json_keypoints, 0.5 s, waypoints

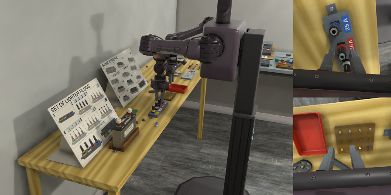R 409 -295 903, 0 0 -100, -1 100 0, 32. L 405 -61 861, 0 1 -100, -94 33 1, 32. Base. Camera -217 1651 1661, 35 -85 -40, -92 -39 1
{"right": {"points": [408.9, -295.4, 1022.9, 409.3, -321.3, 902.8, 409.0, -269.3, 902.9]}, "left": {"points": [405.1, -62.1, 980.8, 380.4, -52.8, 861.0, 429.1, -69.7, 860.7]}, "base": [0.0, 0.0, 0.000]}

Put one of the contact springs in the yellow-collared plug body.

{"right": {"points": [404.2, -274.1, 1016.4, 420.9, -293.5, 896.3, 386.2, -254.7, 896.5]}, "left": {"points": [404.9, -5.1, 1034.9, 379.1, -5.1, 914.9, 430.6, -4.8, 914.9]}}
